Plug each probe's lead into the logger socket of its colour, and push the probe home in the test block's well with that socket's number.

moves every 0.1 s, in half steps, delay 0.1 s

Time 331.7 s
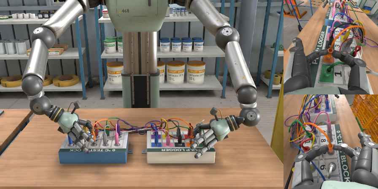C523 R447647496582556494494497400008t500486629i523578645m500511632r477578645e389564565 L544649493408539501499494600007t500512629i523416643m500487635r477417644e588566558

hold
R494526504
hold
hold
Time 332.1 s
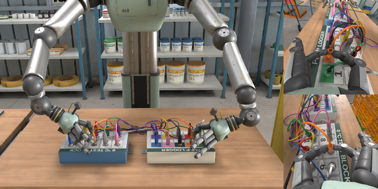C523 R447647496582557493494497400008t500486630i523578645m500511633r477578645e391564564 L544649493408539501499494600007t500512629i523416643m500487635r477417644e586567557

R494518504t500522483i500502499m500466469r500502499 L514518506t500479483i500497498m500537465r500493496
R496508504t500512491i500510495m500480484r500511494 L510510506t500490492i500490493m500523480r500488492
R498504504t500498498i500519489m500500495r500518489 L506504506t500505500i500483488m500502493r500483488
R498502504t500493500m500509498r500518488 L506500506t500510500i500485489m500493496r500486489
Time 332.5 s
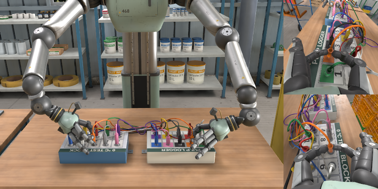C523 R447647495581558494494498400008t500485630i523584642m500511632r477584642e390564565 L544649493408540501498493600008t500513629i523414642m500487634r477410639e588566557

R498498506t500493501i500513491m500510499r500513491 L506498508t500510500m500492496
Rt500494500i500509493r500509493 L504496508t500511500r500493494
Rt500495500m500503501 Lt500510501m500497500r500496496
Rt500498499 Lt500509501i500496497r500496496
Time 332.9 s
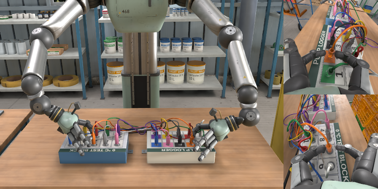C523 R447647495581558494494498400023t500479629i523600632m500520630r477601631e388564566 L544650492409540501498493600020t500518628i523404635m500480630r477401633e591564558

Rt500501500 Lr500498498
Rr500502498 Li500496497
Li500496496
hold
R500500508 L508498510i500496497
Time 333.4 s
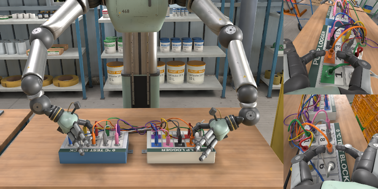C523 R446647495581558494494498400024t500478629i523603629m500520631r477601631e388564566 L543649493409541501498493600026t500523628i523400632m500480630r477397629e591564558

R490482508 L516486511t500504501i500497498
R476462509e476478505 L524472509i500497497
R458440509 L534452507t500503501e542466511
R444426510 L542438507i500498498
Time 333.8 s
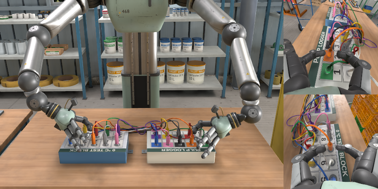C523 R443642496582557494494498400024t500478629i523603629m500520631r477601631e384562567 L546646493409540501497493600027t500524629i523399631m500480630r477397629e595562559

R434426510498500490500 L544434507500500502500t500501501
R428434508497500482500 L540436503500500504500t500499500
R422444506499500474500 L538440501500500508500t500496499
R424452506499498470500 L536442501500500510500
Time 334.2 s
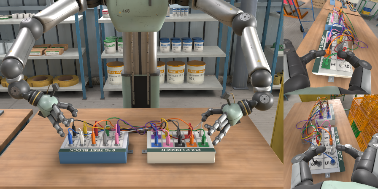C523 R428627497587550493493497400024t500478629i523603629m500520631r477601631e376554571 L555632494408539500497493600028t500525630i523399631m500480630r477397629e606552562

R442466506499500472500 L532452501500500512500
R464478503497500478500 L524462501500502512500
R484490506500500484500 L516478503500500510500
R494494506500500488500 L506488504498500508500
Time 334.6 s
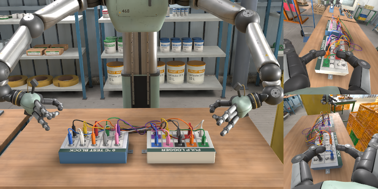C523 R417620498594533493493497400024t500478629i523603629m500520631r477601631e379550565 L561623493405531501498493600025t500522629i523399631m500480630r477397629e609549564

hold
hold
hold
hold
hold
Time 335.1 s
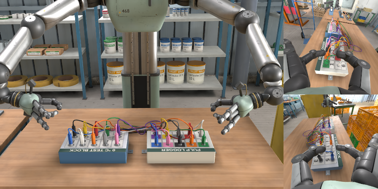C523 R416620498595529493493498400024t500478629i523603629m500520631r477601631e381551564 L562622494404529500498493600025t500522629i523399631m500480630r477397629e609550564

hold
hold
R502498506
hold
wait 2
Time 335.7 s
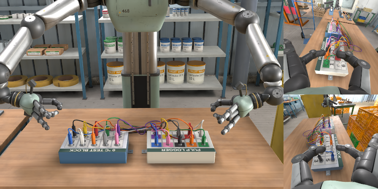C523 R417620498595529493493498400024t500478629i523603629m500520631r477601631e380551565 L562622494404529500498493600025t500522629i523399631m500480630r477397629e609550564

hold
hold
hold
hold
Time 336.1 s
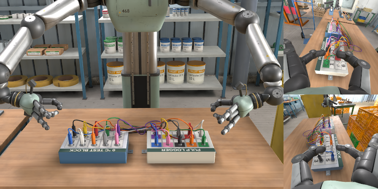C523 R417620498595529493493498400024t500478629i523603629m500520631r477601631e380551565 L562622494404529500498493600025t500522629i523399631m500480630r477397629e609550564

hold
hold
hold
hold
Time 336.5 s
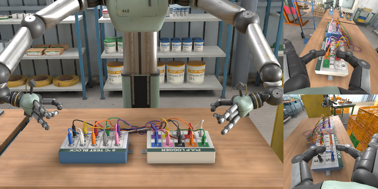C523 R417620498595529493493498400024t500478629i523603629m500520631r477601631e380551565 L562622494404529500498493600025t500522629i523399631m500480630r477397629e609550564

done
